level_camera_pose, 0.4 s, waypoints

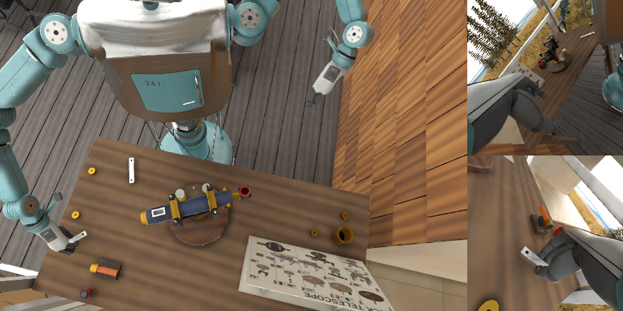R -541 1071 68, 0 100 0, 51 0 -86, 13, tips 15 32 124, 24 59 126, 7 60 125. L 284 817 501, 0 100 0, 56 0 83, 33, tips 15 -14 124, 15 -80 125, 6 -44 74. Base. Camera 1122, 2 94 34, 100 -2 0
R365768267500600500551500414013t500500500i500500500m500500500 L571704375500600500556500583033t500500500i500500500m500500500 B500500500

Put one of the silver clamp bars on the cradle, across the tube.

R392745273500600500581500441000t502516494i498490497m499492497
